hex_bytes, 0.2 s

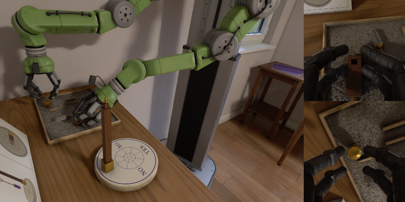R -364 366 627, 1 100 0, 96 0 29, 26, tips 19 -21 147, 18 21 147, -18 21 147, -18 -21 147. L -210 396 542, -71 62 -34, -44 0 90, 16, tips 18 15 147, 18 -17 146, -18 -19 147, -18 19 147. Camera 430, 5 49 87, 100 -10 0

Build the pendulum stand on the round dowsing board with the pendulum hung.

800800800800800800C9E800800800800800800800800800800800800800800800800800800F0D8007D58008008338008007E2803800839806
